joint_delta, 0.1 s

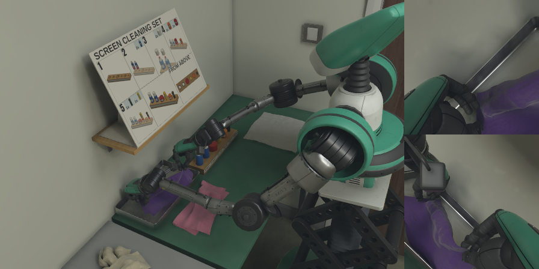R joints 74 -1 -84 70 28 -66 67, 568 157 101, 13 4 -99, 97 21 13, 0, tips 14 38 126, 24 52 126, 5 53 126, -10 42 56, -22 42 51. L joints 39 24 -11 64 39 -55 -18, 656 314 25, 10 -3 -99, -97 23 -10, 17, tips 15 -31 125, 24 -63 125, 6 -62 126, -10 -41 66, -21 -39 59. Torso joints 282. Base. Camera -90 1070 1029, 43 -70 -57, -87 -49 -5

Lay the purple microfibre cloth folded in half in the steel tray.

R500502501510499492503500t503527489i496488495m500487493r499500500l500500500 L500500500500500500500499t500500500i500500500m500500500r500500500l501500500 B500500500
